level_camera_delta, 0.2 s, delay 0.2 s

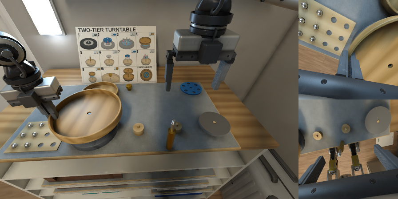R 107 185 266, 0 100 0, 100 0 5, 110. L -307 307 273, 0 100 0, 96 0 27, 4. Base. Camera 422, 0 66 75, 100 0 0

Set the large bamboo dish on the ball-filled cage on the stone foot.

R500500500 L493512496500501499496 B500500500
